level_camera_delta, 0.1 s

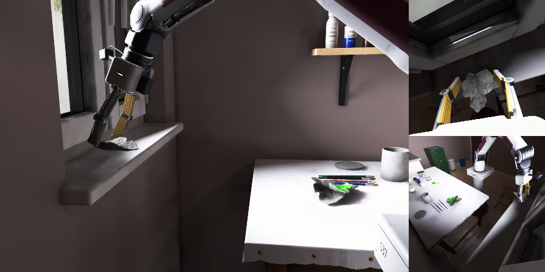R -225 165 876, -41 91 2, 28 10 95, 89. Camera 385, 0 19 98, 100 2 0

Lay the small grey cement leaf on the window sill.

R472514504500499500487
